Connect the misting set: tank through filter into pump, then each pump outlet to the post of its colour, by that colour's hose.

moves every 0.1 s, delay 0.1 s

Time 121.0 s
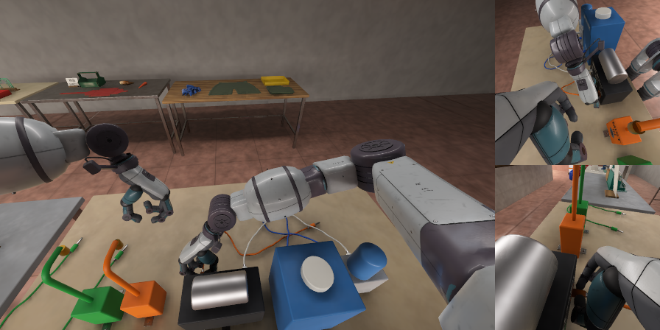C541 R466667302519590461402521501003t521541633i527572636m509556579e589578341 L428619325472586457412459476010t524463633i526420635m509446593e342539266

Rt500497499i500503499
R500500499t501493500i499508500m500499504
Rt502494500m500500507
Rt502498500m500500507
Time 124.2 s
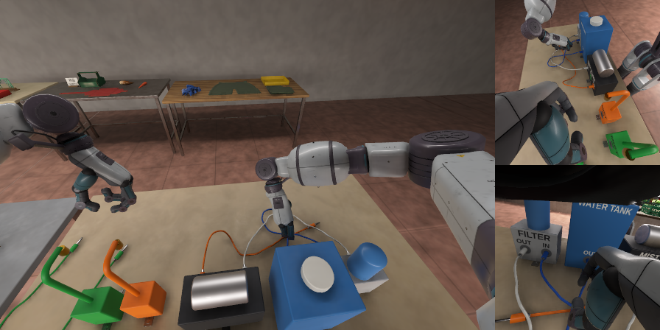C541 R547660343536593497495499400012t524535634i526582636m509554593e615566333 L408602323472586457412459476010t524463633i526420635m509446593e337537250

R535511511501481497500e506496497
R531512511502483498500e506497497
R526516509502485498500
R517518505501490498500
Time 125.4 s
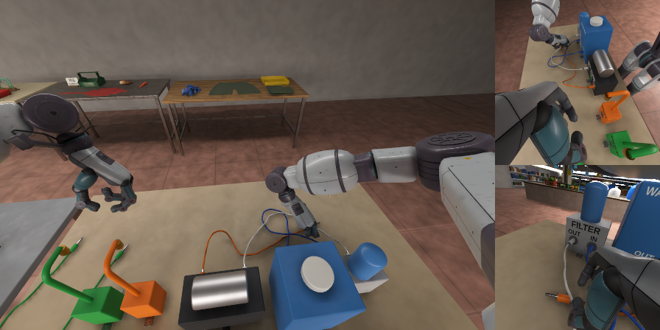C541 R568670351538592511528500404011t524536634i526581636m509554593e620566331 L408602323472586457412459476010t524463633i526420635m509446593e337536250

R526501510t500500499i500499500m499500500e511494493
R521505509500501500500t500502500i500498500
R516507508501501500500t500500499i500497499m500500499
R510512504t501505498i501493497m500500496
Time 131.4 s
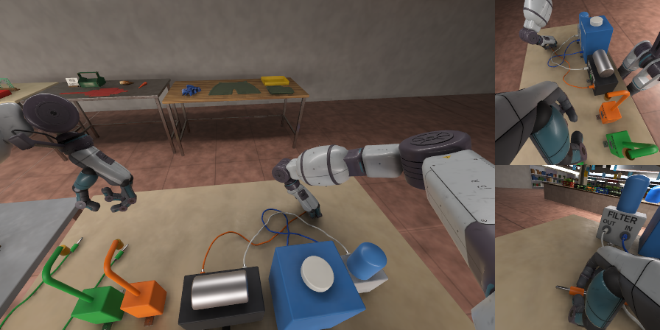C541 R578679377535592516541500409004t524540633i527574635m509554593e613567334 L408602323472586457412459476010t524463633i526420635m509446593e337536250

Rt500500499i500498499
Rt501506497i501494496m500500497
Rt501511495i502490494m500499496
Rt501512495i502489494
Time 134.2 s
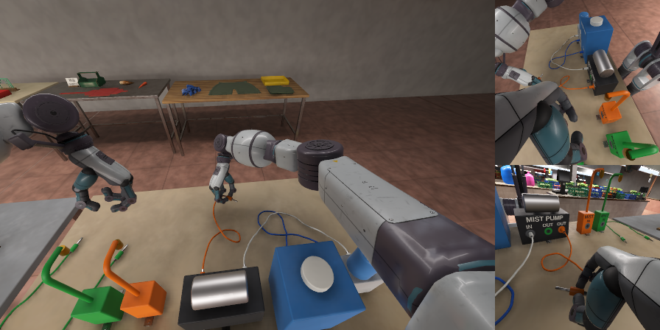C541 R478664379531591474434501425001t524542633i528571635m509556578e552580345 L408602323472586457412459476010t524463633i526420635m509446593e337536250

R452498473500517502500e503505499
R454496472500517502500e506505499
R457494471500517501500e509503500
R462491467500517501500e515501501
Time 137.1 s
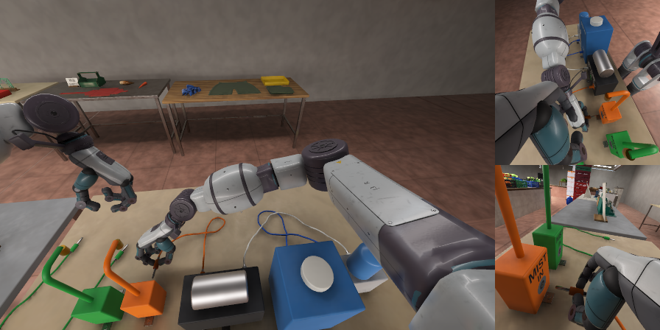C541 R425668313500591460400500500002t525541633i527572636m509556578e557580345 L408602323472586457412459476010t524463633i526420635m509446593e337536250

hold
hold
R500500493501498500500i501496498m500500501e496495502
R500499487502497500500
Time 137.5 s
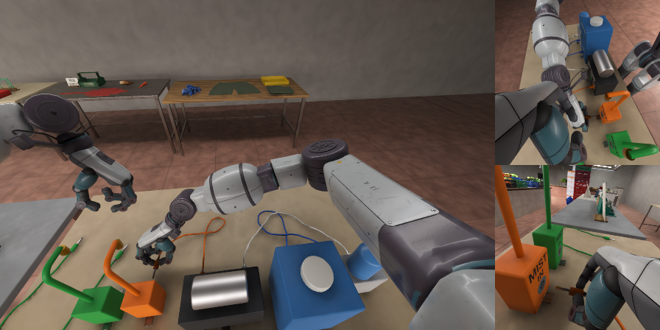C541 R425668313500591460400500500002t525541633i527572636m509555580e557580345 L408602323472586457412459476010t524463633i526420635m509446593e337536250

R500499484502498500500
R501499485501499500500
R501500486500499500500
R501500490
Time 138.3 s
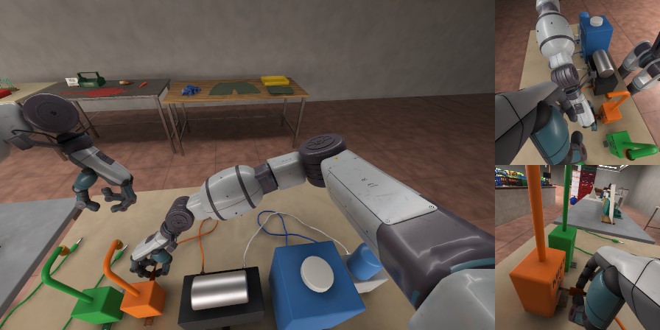C541 R425668304501592462400500497002t525541633i527572636m509555581e555577346 L408602323472586457412459476010t524463633i526420635m509446593e337536250

R501500493t501508496i501492495
R501500493t502512495i502488494
R501500494t502514494i502486493m500500499
R501501493t503517492i503484491m500500498e497496501
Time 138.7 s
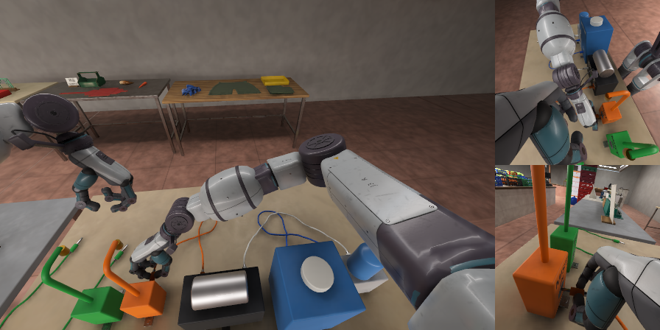C541 R425668303501592462400500497001t524542633i527571635m509555582e555577346 L408602323472586457412459476010t524463633i526420635m509446593e337536250

R501501491t504519491i504482490m500501497
R502500491t504521489i504480488
R503499492t504523487i505479486
R502499490t505524487i505478486
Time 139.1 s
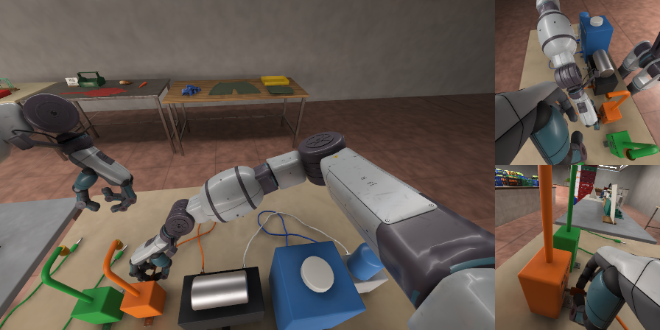C541 R426668301501592462400500497001t524542633i527571635m509556579e555576346 L408602323472586457412459476010t524463633i526420635m509446593e337536250

R501498488i505477485
R500499486t504523487
R499500484
R501502483
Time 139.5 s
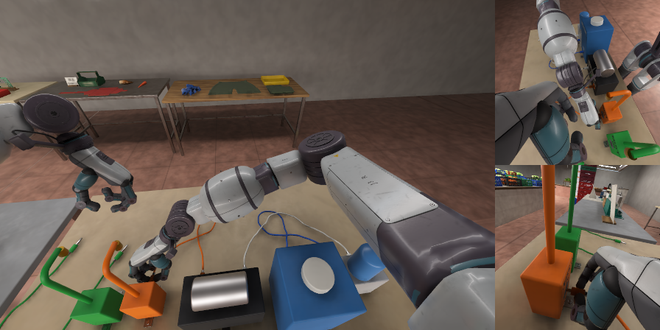C541 R426668299501592461400500497000t522543633i527571635m509556579e555575345 L408602323472586456412459476010t524463633i526420635m509446593e337536249

R502502483
R502501484
R502500487
R502500488
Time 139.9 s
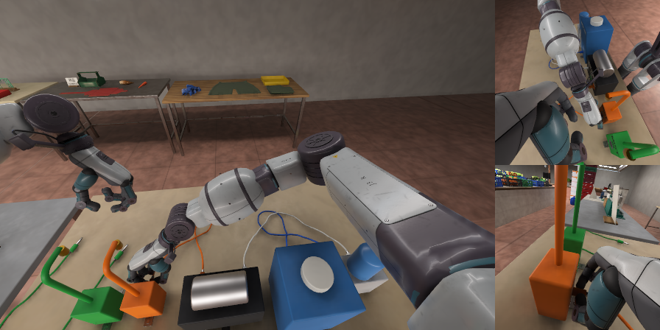C541 R426668297501592461400500497000t520544632i527571635m509556579e554575346 L408602323472586457412459476010t524463633i526420635m509446593e337536250

hold
hold
hold
R501500492
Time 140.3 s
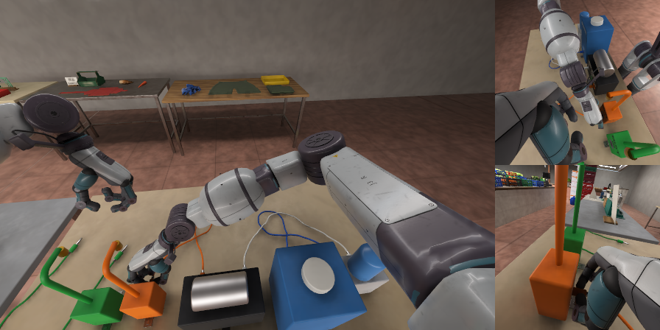C541 R427668296501592461400500498000t520544632i527571635m509556579e555575345 L408602323472586456412459476010t524463633i526420635m509446593e337536249

R500500496
R499500500
R498500503e497497501
R498500503
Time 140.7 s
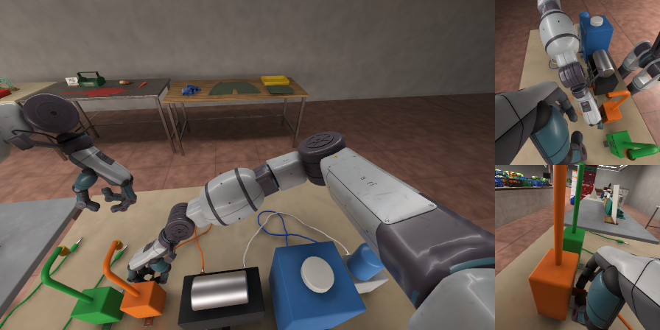C541 R426668297501592461400500497000t521543633i527571635m509556579e554576346 L408602323472586457412459476010t524463633i526420635m509446593e337536250

Rt505522488i504479487
Ri504479486
Rt505523486i504478485
Rt504518490i503482489
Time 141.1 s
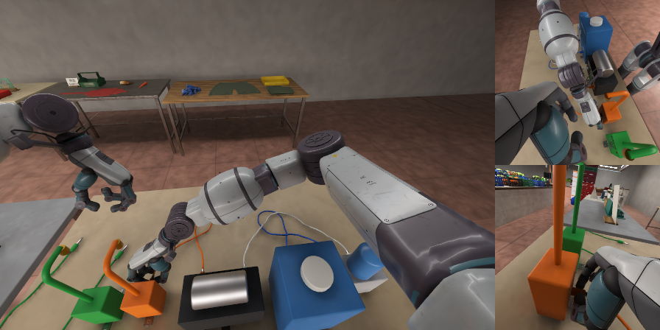C541 R426668298501592462400500497000t522543633i528571635m509556579e554575347 L408602323472586457412459476010t524463633i526420635m509446593e336536250

Rt501506497i501494497
R499499502t499500500i499500500
R499499501t500499500i500501500
R499499501
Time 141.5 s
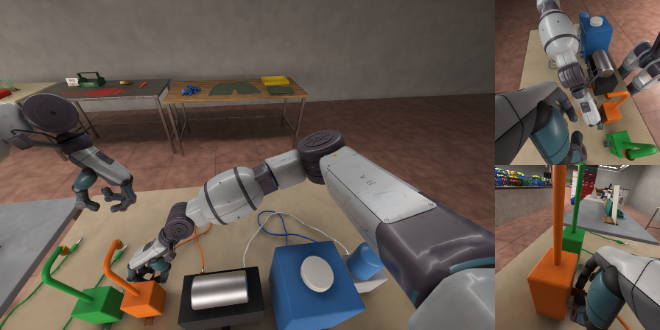C541 R426668298501592462400500497001t522542633i528571636m509556579e554575347 L408602323472586457412459476010t524463633i526420635m509446593e337536250

R500499500t500500499i500501499
R500499500t500498499i500503499
R500499499t501494499i499509499m500499504
Rt501494500i498507500m500498508
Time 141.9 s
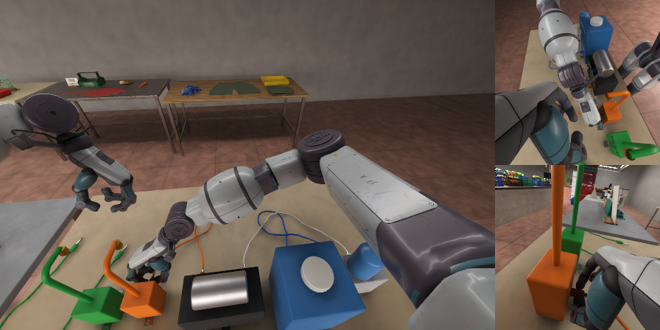C541 R426667298501592462400500497004t522540633i528573635m509556579e554574346 L408602323472586457412459476010t524463633i526420635m509446593e337536250

Rt502497501m500498509
Rt501501501m500499509
R500498501m500500506
R501488507
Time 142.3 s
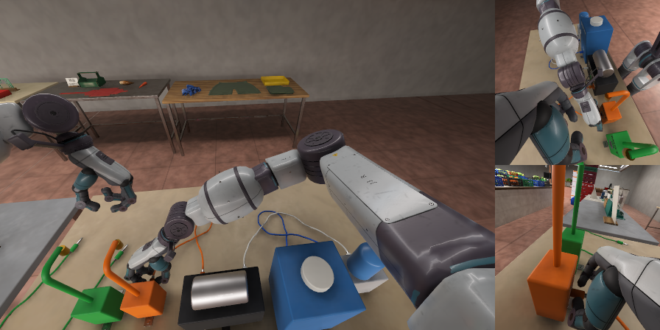C541 R426667298501592462400500497011t524536633i526580635m509554588e554574347 L408602323472586457412459476010t524463633i526420635m509446593e337536250

R503477515m500501502
R510474526
R519478534e527489501
R526488541500500500500e533496499
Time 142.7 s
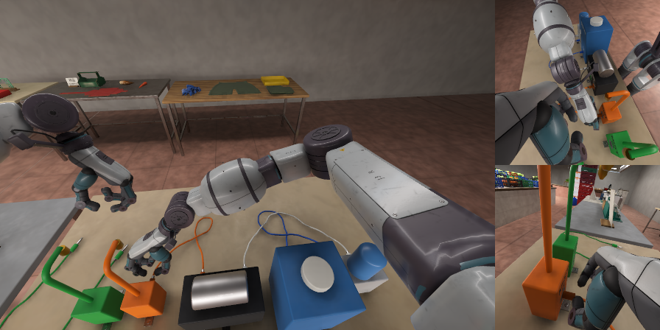C541 R428659304501592462400500497010t524537634i526580635m509554592e559570348 L408602323472586457412459476010t524463633i526420635m509446593e337536250

R530496544e534504496
R528503539e530510495
R522504532e522507496
R512503518
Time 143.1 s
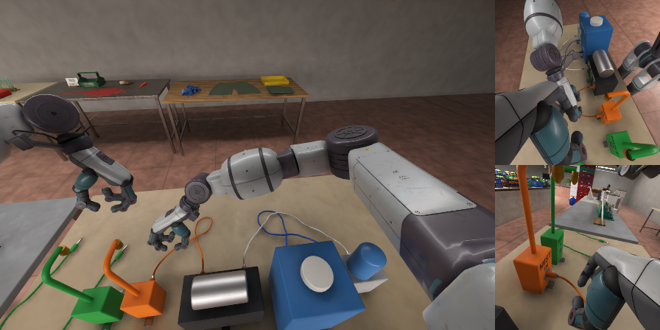C541 R440656322501592462400500497010t524537634i526580635m509555593e572571346 L408602323472586457412459476010t524463633i526420635m509446593e336536250

hold
hold
hold
hold
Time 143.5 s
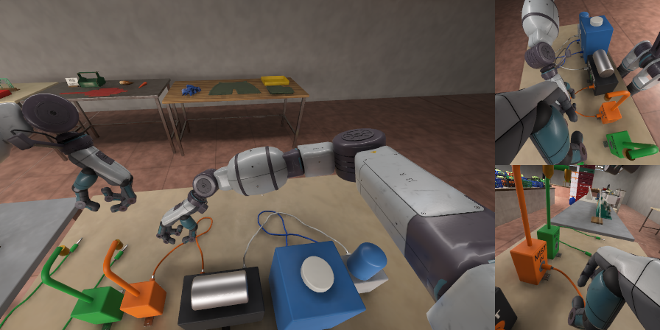C541 R443657326501592462400500497010t524537634i526580635m509555593e576572346 L408602323472586457412459476010t524463633i526420635m509446593e337536250

hold
B500501500
B500504500
B500508500
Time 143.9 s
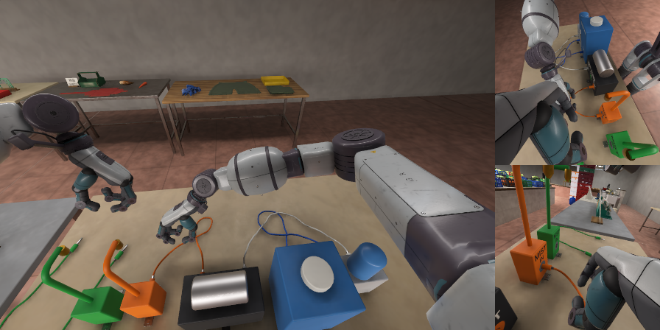C541 R443657326501592462400500497010t524537634i526580635m509555593e575572346 L408602323472586457412459476010t524463633i526420635m509446593e336536250

B500513500
B500517500
B500521500
B499525500
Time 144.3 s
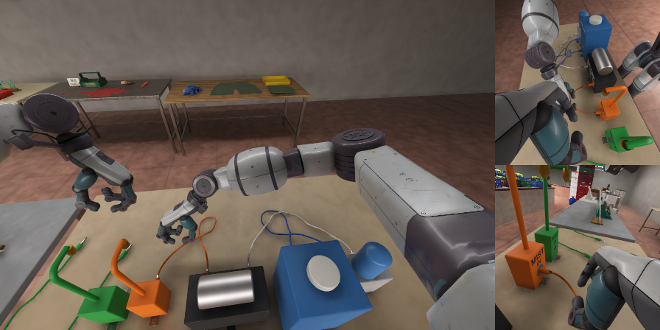C541 R443657326501592462400500497010t524537634i526580635m509555593e575572346 L408602323472586457412459476010t524463633i526420635m509446593e336536250

B499528500
B500531500
B500533500
B499535500
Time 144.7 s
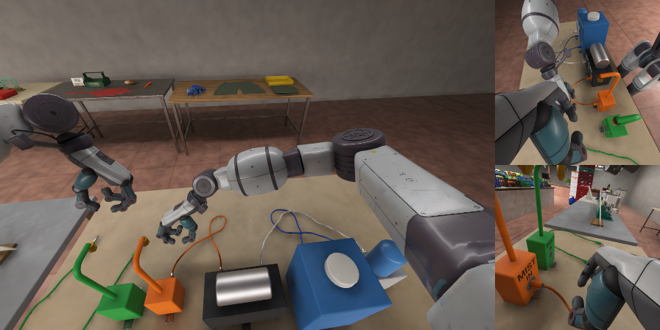C541 R443657326501592462400500497010t524537634i526580635m509555593e575572346 L408602323472586457412459476010t524463633i526420635m509446593e336536250

B499537500
B500538500
B500538500
B499537500
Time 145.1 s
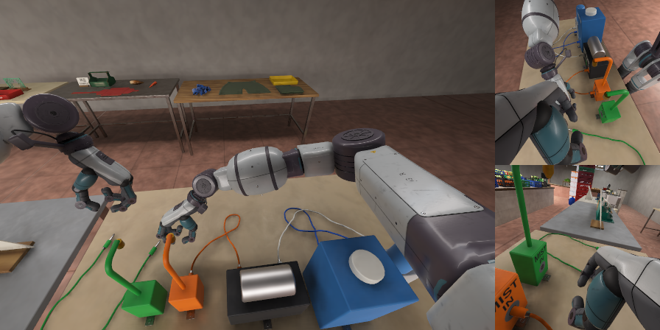C541 R443657326501592462400500497010t524537634i526580635m509555593e575572346 L408602323472586457412459476010t524463633i526420635m509446593e337536250

B499537500
B500536500
B500534500
B499532500
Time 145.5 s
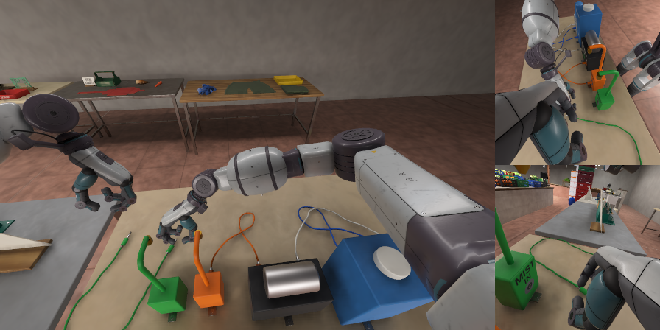C541 R443657326501592462400500497010t524537634i526580635m509555593e575572346 L408602323472586457412459476010t524463633i526420635m509446593e337536250

B499530500
B500527500
B500523500
B500519500
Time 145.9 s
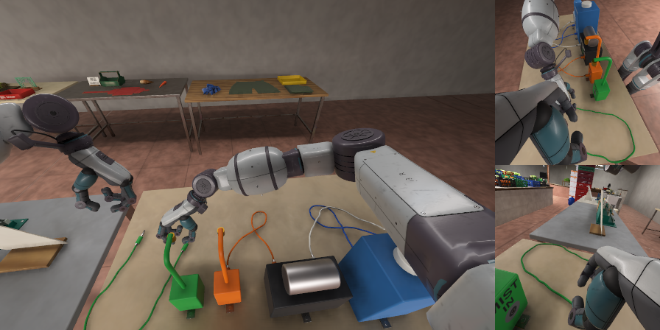C541 R443657326502592462400500497010t524537634i526580635m509555593e576572346 L408602323472586457412459476010t524463633i526420635m509446593e337536250

B500515500
B500511500
B500506500
hold
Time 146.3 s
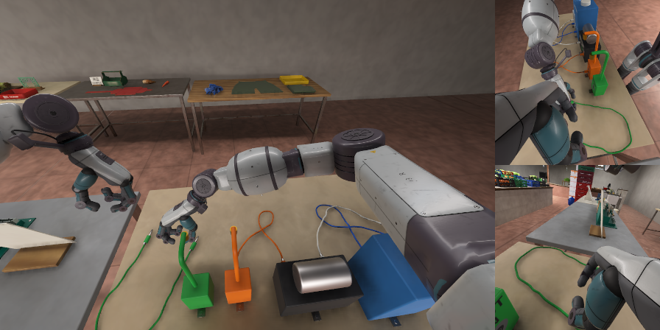C541 R443657326502592462400500497010t524537634i526580635m509555593e576572346 L408602323472586457412459476010t524463633i526420635m509446593e337536250

hold
R502497500 Lt500501500i499499500
R503485498 Lt500502500i499498500
R505471496
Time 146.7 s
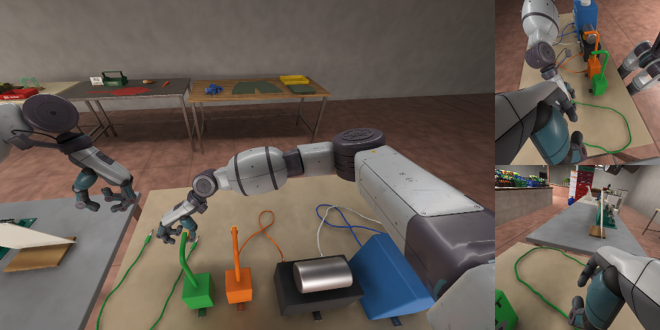C541 R443656326501592462400500497010t524537634i526580635m509555593e575572346 L408602323472586457412459476010t524463633i526420635m509446593e336536250

R508458495e513472503 Li500499500
R511451494e515467502
R512446493e516466501
R512446493e516468499
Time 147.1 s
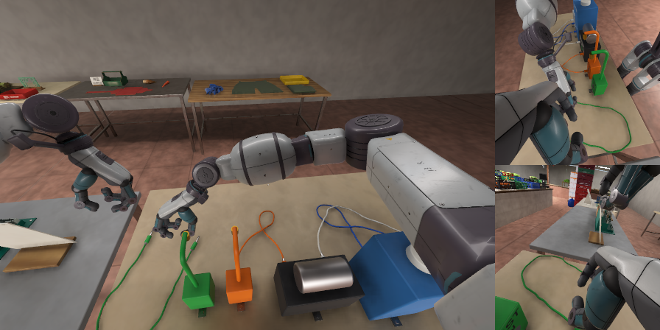C541 R446640324501593462400500497010t524537634i526580635m509555593e581561347 L408602323472586457412459476013t524465633i526418635m509446593e337536250

R511446493e515469498
R511445494e515469497
R510445493e514471497
R512447493e514472496
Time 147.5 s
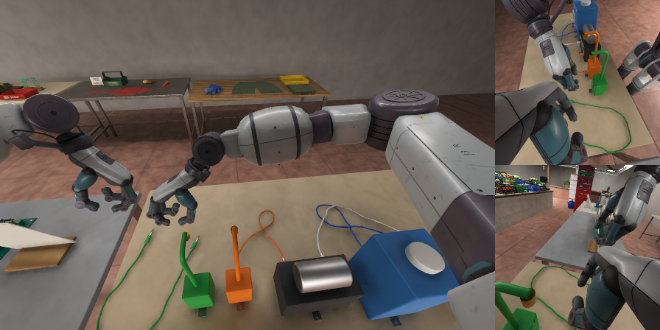C541 R451616322501593463400500497010t524537634i526580635m509555593e588546346 L408602323472586457412459476013t524465633i526418635m509446593e337536250

R514450492e516474494
R519456490e520477491
R527468484e527484488
R535480479e535490485
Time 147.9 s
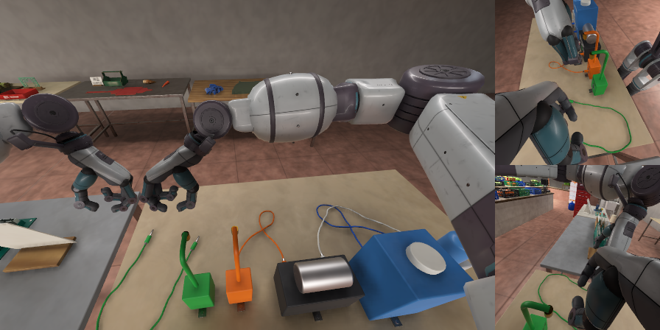C541 R458594318501593463400500497010t524537634i526580635m509555593e596534343 L408602323472586457412459476013t524465633i526418635m509446593e337536250

R541487476e540494482
R543486475e542494479
R541479476e540492477
R537473477e536490476
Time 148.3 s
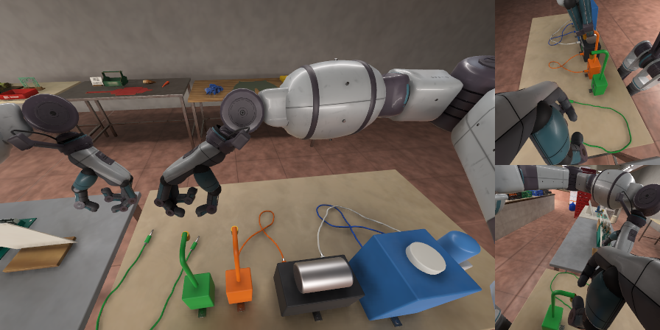C541 R474587308501593462400500497010t524537634i526580635m509555593e613530335 L408602322472586457412459476013t524465633i526418635m509446593e337536250

R530473481e530490478
R523477486e522492483 L500501500500499500500
R513487493 L502505500501495499500
R504496499 L503510501501491499500
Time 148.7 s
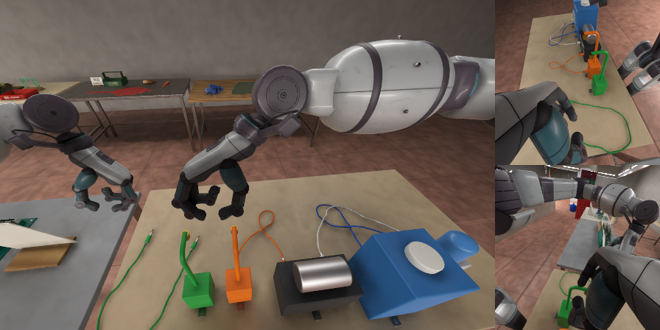C541 R488576300501593463400499497010t524537634i526580635m509555593e627526326 L408602323473586457412459475013t524465633i526418635m509446593e336536251

L504512501502487499500
L506515500503484498500
L508516499503483498500
L508517498503483499500
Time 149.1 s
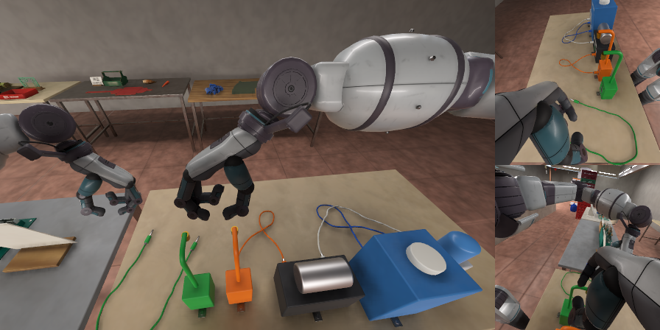C541 R489574299501592462400500497010t524537634i526580635m509555593e628526324 L411607322482587455417462458013t524465633i526418635m509446593e335539245

L508517499504482499500
L506517501504482499500
L503518502503482499500
L500519503503481498500
